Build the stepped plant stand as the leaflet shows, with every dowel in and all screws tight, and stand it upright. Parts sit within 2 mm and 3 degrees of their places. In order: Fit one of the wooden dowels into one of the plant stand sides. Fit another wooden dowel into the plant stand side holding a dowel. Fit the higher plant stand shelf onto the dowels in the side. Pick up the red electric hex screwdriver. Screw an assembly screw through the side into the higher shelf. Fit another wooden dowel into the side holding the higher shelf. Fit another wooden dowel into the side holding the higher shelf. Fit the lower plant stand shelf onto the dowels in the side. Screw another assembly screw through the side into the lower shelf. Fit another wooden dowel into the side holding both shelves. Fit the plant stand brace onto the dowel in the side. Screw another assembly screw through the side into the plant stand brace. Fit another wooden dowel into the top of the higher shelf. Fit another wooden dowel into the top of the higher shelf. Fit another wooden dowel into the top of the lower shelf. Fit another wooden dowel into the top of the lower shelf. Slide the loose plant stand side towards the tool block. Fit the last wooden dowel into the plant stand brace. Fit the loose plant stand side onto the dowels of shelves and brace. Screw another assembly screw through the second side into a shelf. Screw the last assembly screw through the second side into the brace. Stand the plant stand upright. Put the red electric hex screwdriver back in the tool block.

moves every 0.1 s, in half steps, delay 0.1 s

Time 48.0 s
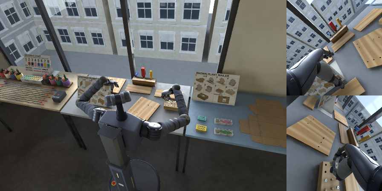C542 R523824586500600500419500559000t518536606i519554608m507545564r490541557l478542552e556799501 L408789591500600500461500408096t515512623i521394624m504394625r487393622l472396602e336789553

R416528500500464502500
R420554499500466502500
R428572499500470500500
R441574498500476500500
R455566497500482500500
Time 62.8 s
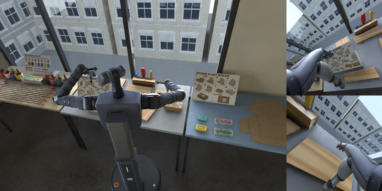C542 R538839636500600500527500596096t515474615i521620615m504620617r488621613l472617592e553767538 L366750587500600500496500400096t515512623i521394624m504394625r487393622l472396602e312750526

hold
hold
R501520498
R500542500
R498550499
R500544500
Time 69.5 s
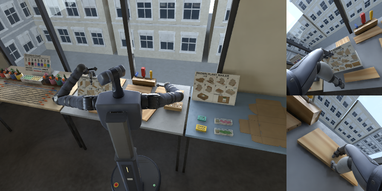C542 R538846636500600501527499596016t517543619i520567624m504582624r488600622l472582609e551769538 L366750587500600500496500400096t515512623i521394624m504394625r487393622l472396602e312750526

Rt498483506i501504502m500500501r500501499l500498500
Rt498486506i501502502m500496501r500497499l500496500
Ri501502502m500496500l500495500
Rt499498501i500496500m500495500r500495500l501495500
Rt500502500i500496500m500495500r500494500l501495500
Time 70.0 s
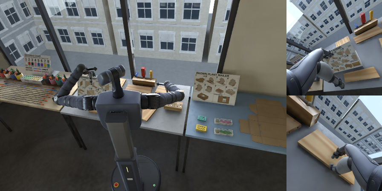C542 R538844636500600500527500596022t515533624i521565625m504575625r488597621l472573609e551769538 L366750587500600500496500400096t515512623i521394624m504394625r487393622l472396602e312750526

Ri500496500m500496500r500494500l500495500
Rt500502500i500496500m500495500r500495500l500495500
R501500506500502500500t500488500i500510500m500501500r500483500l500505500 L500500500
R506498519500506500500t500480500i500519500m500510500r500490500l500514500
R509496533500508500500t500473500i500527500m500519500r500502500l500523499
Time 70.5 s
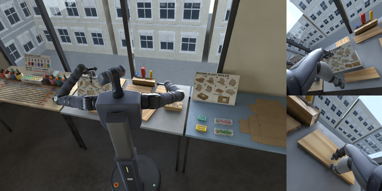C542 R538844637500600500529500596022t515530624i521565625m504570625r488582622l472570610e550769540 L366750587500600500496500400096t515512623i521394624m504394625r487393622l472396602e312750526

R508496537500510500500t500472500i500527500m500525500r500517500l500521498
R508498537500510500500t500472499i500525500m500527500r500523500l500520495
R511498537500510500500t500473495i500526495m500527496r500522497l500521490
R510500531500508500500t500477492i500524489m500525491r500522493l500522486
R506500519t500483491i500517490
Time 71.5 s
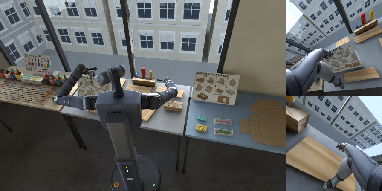C542 R542843648500600500538500592096t515474615i521619615m504620617r488620613l472616593e538768549 L366750587500600500496500400096t515512623i521394624m504394625r487393622l472396602e312750526

Rt500490492i500510492m500510492r500509492l498507493
Rm500510492r500509492
Rt500493493r500508493
Rl499504495
hold
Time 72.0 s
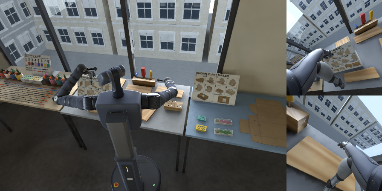C542 R542843648500600500538500592096t515464607i522629608m504630609r487630605l470622587e538768549 L366750587500600500496500400096t515512623i521394624m504394625r487393622l472396602e312750526

hold
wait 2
R501522498t500502502i500498502m500498502r500498502l501498503
R499542497t500505505i500495505m500494505r500490509l502495506
R497548498
R500538500t500504504i500494505m500494505r500495504l501496504
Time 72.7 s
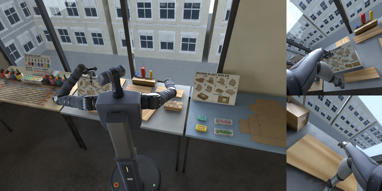C542 R542849648500600500538500592096t515467610i521627610m504627612r488626609l471621589e534771550 L366750587500600500496500400096t515512623i521394624m504394625r487393622l472396602e312750526

R500520500t500503502i500494504m500495504r500497502l501498502
R500506500t500503502
hold
Rt500503502
Rt500501500i500498501m500498500r500494504l500494505
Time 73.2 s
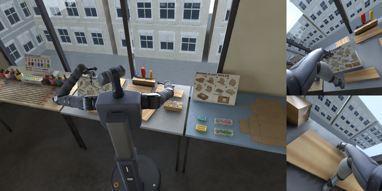C542 R542852648500600500538500592096t515472614i521620615m504621616r488621613l472618592e531772551 L366750587500600500496500400096t515512623i521394624m504394625r487393622l472396602e312750526

Rt500501500i500497502m500496502r500497502l500497503
Rt500504503i500496503m500495503r500495503l500495504
Rt500505503i500496503r500495503l500496504
Ri500496503m500496503
Rt500503502i500495503m500496503r500496503l500495503
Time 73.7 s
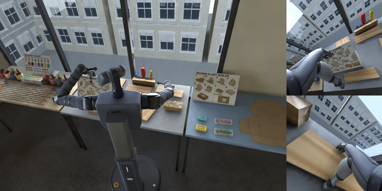C542 R542852648500600500538500592096t515478617i521615619m504615619r488613618l472610598e531772551 L366750587500600500496500400096t515512623i521394624m504394625r487393622l472396602e312750526

Rt500502502i500495503m500496503r500496503l500494504
Rt500503502i500495503m500496503r500495503l500493504
Ri500495503m500495503r500494502l500495503
Rt500498499i500500499m500495503r500498500l500495503
Ri500500499m500494502l500495502
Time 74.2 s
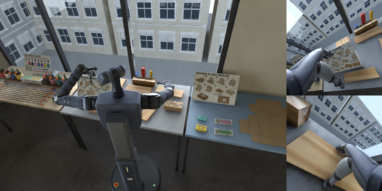C542 R542852648500600500538500592096t515479619i521611622m504610624r488609621l473599605e531772551 L366750587500600500496500400096t515512623i521394624m504394625r487393622l472396602e312750526

Rm500494501l500496502
Rm500493501r500501500
Rt500506502i500501500m500498500l499506497
Rt500515505i500496502m500496501r500499500l500508496
Rt500524506i499491503m500493501r500497501
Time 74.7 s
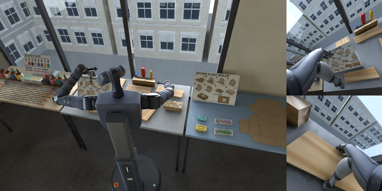C542 R542852648500600500538499592096t515481619i521611621m504609624r488610620l472598605e531772551 L366750587500600500496500400096t515512623i521394624m504394625r487393622l472396602e312750526

Rt500526506i499488504m500489502r500496501
Rt500523505m500487502
Ri500487504r500494502
Rt500522504
Rt500522504i500488503m501487502
R502500501
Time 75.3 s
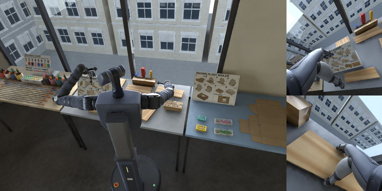C542 R541852648500600500538500593096t515484621i521610621m504610624r487610620l472603603e531772551 L366750587500600500496500400096t515512623i521394624m504394625r487393622l472396602e312750526

R502480501
R502458504
R502444504t497520503i500487504m500486502r501493502
R500444500
R499464497t495519503i500486504
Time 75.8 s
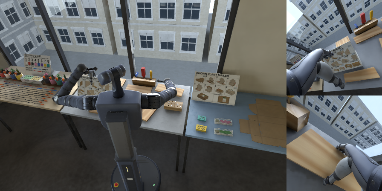C542 R542843648500600500538500592096t518485622i521612621m503611624r487610620l472603603e539769549 L366750587500600500496500400096t515512623i521394624m504394625r487393622l472396602e312750526

R498486499
Rt494518502m501485502
R499498502
hold
Rt493518502r501492502
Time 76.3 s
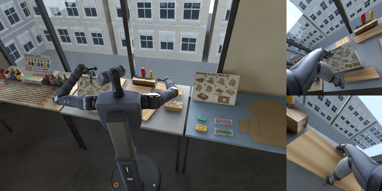C542 R542841648500600500538500592096t517485622i521611621m504611624r488610620l472603603e540768548 L366750587500600500496500400096t515512623i521394624m504394625r487393622l472396602e312750526

hold
hold
R503492492505490493500e525494485
R505486482511478488500e548494470
R508480474513474485500t494516502i500485504m501484502e555494458
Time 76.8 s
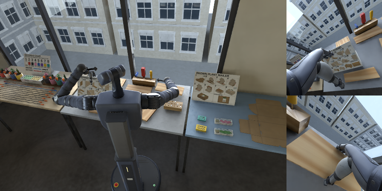C542 R542840647505600504531495595096t515485622i521611621m504611624r488611620l472603603e545768545 L366750587500600500496500400096t515512623i521394624m504394625r487393622l472396602e312750526

R505476472514472483500e552494456
R504472473516472480500e548492455
R501470474516472480500
R498466474517474478500
R496466473519476476500
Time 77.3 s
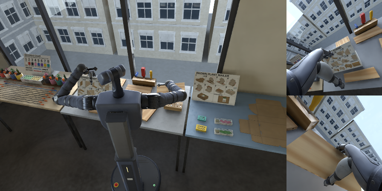C542 R544834641518596520506479598096t514484621i522610621m504610624r488610620l472603603e555766535 L366750587500600500496500400096t515512623i521394624m504394625r487393622l472396602e312750526

R492464473519478476500
R489460473519478476500
R486460474518480474500t496516502i500486504m500485502
R483462471518480474500
R478464468518482471500
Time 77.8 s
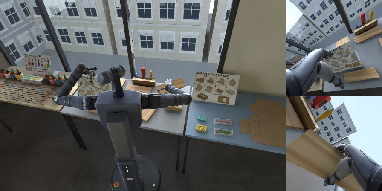C542 R541823634534583543477463590096t515484621i522610621m504610624r488610620l472603603e564765522 L366750587500600500496500400096t515512623i521394624m504394625r487393622l472396602e312750526

R477464467518484471500
R471464468518484471500
R469466467517486468500t496516502r500491503
R464470463515486467500
R460472463515488467500e506498487
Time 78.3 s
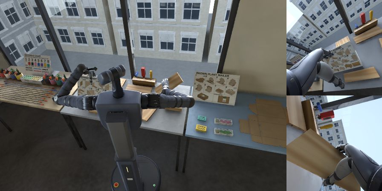C542 R534813625548563561453459579096t516484621i522610621m504610624r488610620l472603603e567766515 L366750587500600500496500400096t515512623i521394624m504394625r487393622l472396602e312750526

R454476461515488467500e503500492
R452478460514488466500i500485504m500485502r500490503
R448484455512490465500
R445486453512492465500
R439492451509492465500
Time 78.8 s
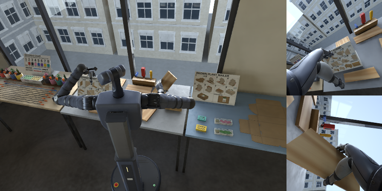C542 R521807614557537573434468568096t517484621i522610621m504610624r488609621l472603603e567768513 L366750587500600500496500400096t515512623i521394624m504394625r487393622l472396602e312750526

R437494450509492462500
R432500446509492462500
R429504444508492464500
R426508442506492463500e473536511
R426510442506492463500t493517502r500490503e469538513
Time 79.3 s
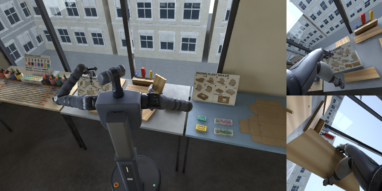C542 R503806600560511579421488561096t517484621i522610621m504610624r488609621l472603603e562776514 L366750587500600500496500400096t515512623i521394624m504394625r487393622l472396602e312750526

R434512448504494469500e467538509
R445512457503496475500
R468506476500498486500
hold
hold
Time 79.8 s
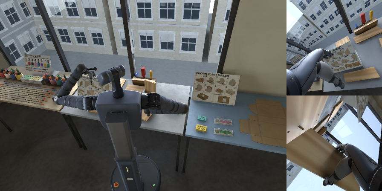C542 R491808591558498581419502558096t517484621i522610621m504610624r488610621l472603603e556783515 L366750587500600500496500400096t515512623i521394624m504394625r487393622l472396602e312750526

hold
R500500500
hold
Rt492517502i501485504r501489503
hold
R501500498501500498500
R499502494505500496500
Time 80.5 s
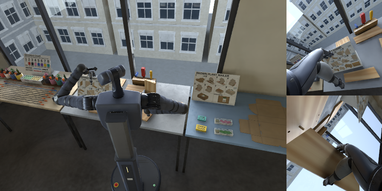C542 R491808591558498581419502558096t517484621i522610621m504610624r488609621l472603603e556783515 L366750587500600500496500400096t515512623i521394624m504394625r487393622l472396602e312750526

R496506492508498496500
R496504492
hold
hold
R500500500
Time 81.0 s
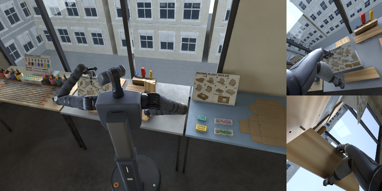C542 R491809590557494582418501557096t517484621i522610621m505610624r489609621l472603603e555784514 L366750587500600500496500400096t515512623i521394624m504394625r487393622l472396602e312750526

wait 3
R500502500
R499508502503500499500
R497510501
R498508499
R501506498
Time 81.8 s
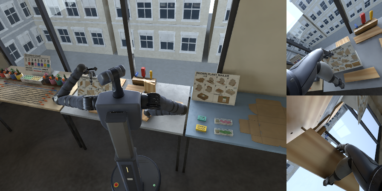C542 R490811590557493582418501557096t517484621i522610621m505610624r489609621l472603603e554785514 L366750587500600500496500400096t515512623i521394624m504394625r487393622l472396602e312750526

R501506498
hold
Rm501485502r500490502
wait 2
R500506500
R500508500r501491502
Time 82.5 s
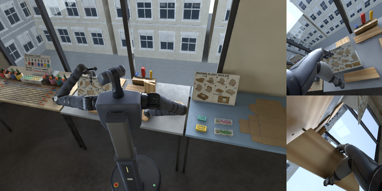C542 R490812590557493582418500557096t515484621i522610621m504610624r488610621l472603603e554785514 L366750587500600500496500400096t515512623i521394624m504394625r487393622l472396602e312750526

hold
hold
R502500501500500500500
Rt496517502r501491502
R500500500
hold
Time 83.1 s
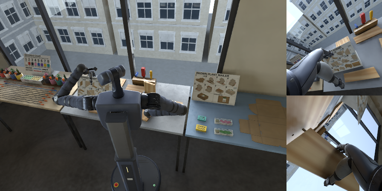C542 R490812590557493582418500557096t514484621i522610621m505610624r488610620l472603603e554786514 L366750587500600500496500400096t515512623i521394624m504394625r487393622l472396602e312750526

R500498500500500500500t497517502i500485504m500485502r500492502
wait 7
Rt497517502
R500500500t498509502i500492503m500491502r500495502
Rt500501500i500499500m500499500r500499500
Rt500499499i500501499m500501499r500501499l500501499
Rt500498498i500502498m500503498r500503498l500502498
Rt500497498i500504498m500504498r500504498l500504497
Rt500494497i500508495m500509494r500508495l500509494
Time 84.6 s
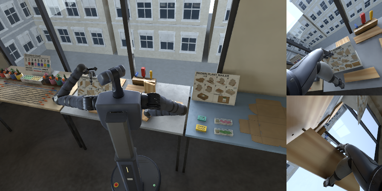C542 R490812590557493582418500557096t516482620i522613619m505613623r488613619l473602603e554786514 L366750587500600500496500400096t515512623i521394624m504394625r487393622l472396602e312750526

Rt499492495i499509494m500507494l499514490
Rt498495497i499504497
Ri499500501
Rt501500500m499500500r499500499
Rt501500500
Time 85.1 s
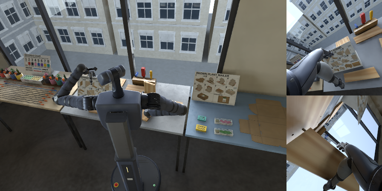C542 R490812590557493582418500557096t514474616i521620615m505620617r488620614l472616593e554786514 L366750587500600500496500400096t515512623i521394624m504394625r487393622l472396602e312750526

hold
Rm500499500
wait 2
R486502481498500499500
R473502462
R468500454
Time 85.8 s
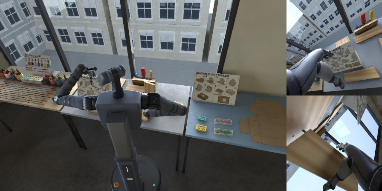C542 R488812586557493582418501557096t515474616i521619616m504619617r487619613l472616593e553787513 L366750587500600500496500400096t515512623i521394624m504394625r487393622l472396602e312750526

R473496462
R484496477
hold
hold
hold
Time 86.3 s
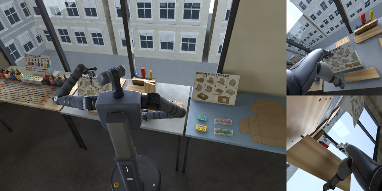C542 R484812580557493582418500557096t515474616i521619616m504619617r487619613l472616593e551790511 L366750587500600500496500400096t515512623i521394624m504394625r487393622l472396602e312750526

R481472506500498500500
R462444513499494497500e486500527
R450426519499492497500e484498538
R448418523501490498500e479498541
R446414526501488498500e477496545
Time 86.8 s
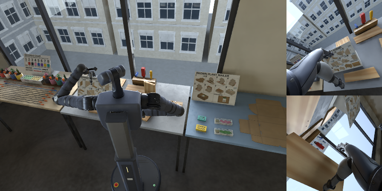C542 R474797584552492585415502553096t515474616i521619616m504619617r487619613l472616593e547790518 L366750587500600500496500400096t515512623i521394624m504394625r487393622l472396602e312750526

R448414527499488497500e474494548
R449414528499486497500e477486552
R451416532500482500500e482478555
R455414534500480500500e488468557
R460414538500478500500e495458557
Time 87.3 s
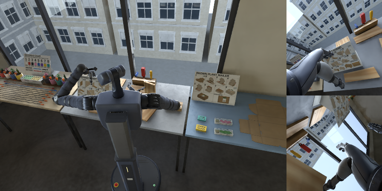C542 R460774593540492591408504540096t515474616i521619616m504619617r487619613l472616593e541785532 L366750587500600500496500400096t515512623i521394624m504394625r487393622l472396602e312750526

R465412541500474500500
R472412544499470502500
R481410545499468502500
R487410547499468502500
R494408547499466504500
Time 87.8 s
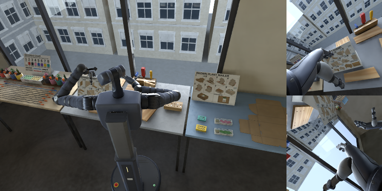C542 R452750605514492599401503514096t515474616i521619616m504619617r487619613l472616593e546768544 L366750587500600500496500400096t515512623i521394624m504394625r487393622l472396602e312750526

R501408544499466504500
R504418537499472504500e538414504
R505436528501478503500
R504464515499486502500
hold
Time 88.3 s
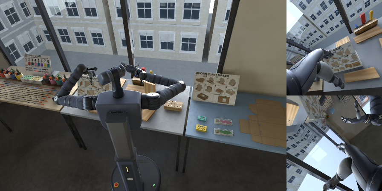C542 R451732613492493599400501492096t515474616i521619616m504619617r487619613l472616593e553750545 L366750587500600500496500400096t515512623i521394624m504394625r487393622l472396602e312750526

R502500501
hold
B501500501
B506500509
B515500525
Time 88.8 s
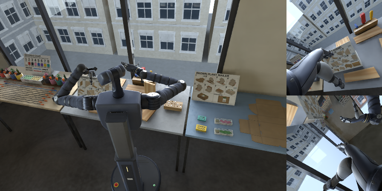C542 R451731614490493599400500490096t515474616i521619616m504619617r487619613l472616593e554749547 L365750587500600500497500400096t515512623i521394624m504394625r487393622l472396602e312750526

R497502505 L498502503 B526501543
L494504508 B535502558
B540503566
R493502505 L495504503 B542503568
B541503565
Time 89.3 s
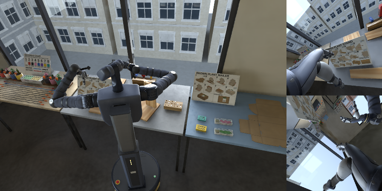C542 R419732632470493595405500470096t515474616i521619616m504619617r487619613l472616593e535749587 L342750588500600500517500402096t515512623i521394624m504394625r487393622l472396602e302750516

B536502557
B528502545
R505498496 B519501530
B509501512
R508496494 L505496497
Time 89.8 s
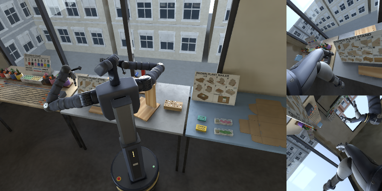C542 R395732641457494590410501457096t515474616i521619616m504619617r487619613l472616593e517749613 L325750585500600500532500405096t515512623i521394624m504394625r487393622l472396602e297750508

hold
hold
hold
hold
hold
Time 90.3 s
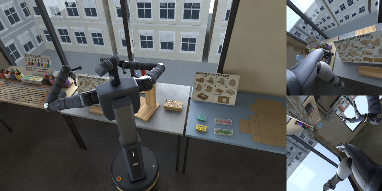C542 R397732640457493590410500457096t515474616i521619616m504619617r487619613l472616593e517749612 L326750585500600500531500405096t515512623i521394624m504394625r487393622l472396602e297750509

hold
hold
E493498
E472491
E441481
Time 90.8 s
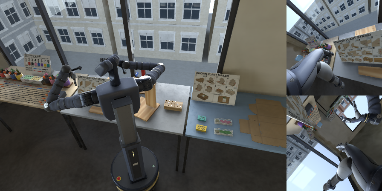C542 R397732640457493590410500457096t515474616i521619616m504619617r487619613l472616593e517749612 L326750585500600500531500405096t515512623i521394624m504394625r487393622l472396602e297750509

E408469
E380460
E362454
E355452
E361454
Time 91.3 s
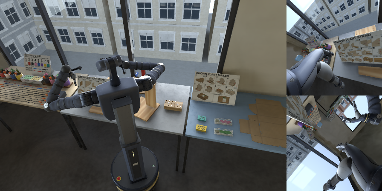C542 R397732640457493590410500457096t515474616i521619616m504619617r487619613l472616593e517749612 L326750585500600500531500405096t515512623i521394624m504394625r487393622l472396602e297750509

E379460
E408470
E443481
hold
hold
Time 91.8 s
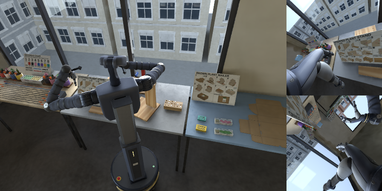C542 R397732640457493590410500457096t515474616i521619616m504619617r487619613l472616593e517749612 L326750585500600500531500405096t515512623i521394624m504394625r487393622l472396602e297750509

hold
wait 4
Rt500501501i500498501m500500501
Rt500505504i500495504m500497503r500499502
Rt502509505i500490506m500492505r500494504l500497503
Rt500512506i500489506m500489506r500491506l500492506
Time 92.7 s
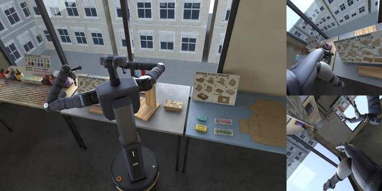C542 R397732640457493590410500457096t515478619i521615620m504616620r487618615l472616594e517749612 L326750585500600500531500405096t515512623i521394624m504394625r487393622l472396602e297750509

Rt501509504i500491504m500490505r500490506l499492506
Rr500492505l499494505
Rt500502501
Rm500499501l500497502
Rl501497502
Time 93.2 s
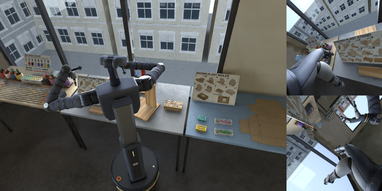C542 R397732640457493590410500457096t516487623i521606624m504606625r487607622l471607601e517749612 L326750585500600500531500405096t515512623i521394624m504394625r487393622l472396602e297750509

hold
hold
hold
hold
R520518521495500493500t500505501i500497501m500498500r500498500l500499501
R541534546491500483500t500509502i500490502m500490500r500490500l500493504
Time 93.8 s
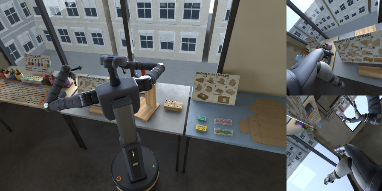C542 R397732640457494590410501457096t515488623i521606624m504606625r487607622l472605602e519747612 L326750585500600500531500405096t515512623i521394624m504394625r487393622l472396602e297750509

R558542561488500478500t500509501m500488500r500488500l500491505
R566544565485500474500t499507501i500493501m500489500r500489500
R572540564485502472500t499504500i500496500m500495500r500496500
R576534562487504470500t500504500i500496500m500497500r500498500l501498501
R578524553488510468500t500506501i500498500
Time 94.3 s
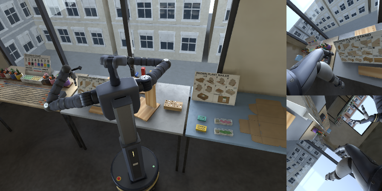C542 R412743655458512590411514457081t515498625i521595626m504593625r487594622l472596607e531733607 L326750585500600500531500405096t515512623i521394624m504394625r487393622l472396602e297750509

R583518544492514469500t501524500i500489501m500493500
R583520530497522472500t500505500i500498500m500498500e530468472
R581528520502528477500t501517499i500491500m500495499
R575544513508532486500t500487499i500505499m500504500
R567564510511534494500
